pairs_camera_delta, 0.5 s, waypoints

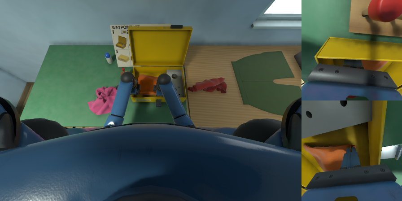R 54 -52 878, -9 27 96, -6 96 -28, 3. L -105 -61 882, 11 28 95, 6 -96 28, 4. Base. Head 0 69. Camera 834, 0 -36 -93

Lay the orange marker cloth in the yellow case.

R: position x=+0 y=+2 z=+3 rotation rx=-0.2 ry=+0.0 rz=+0.0 grip=+25 | L: position x=+0 y=+2 z=+2 rotation rx=-0.6 ry=-0.4 rz=+0.1 grip=+24 | base forward=+0 left=+0 turn_left=+0.0
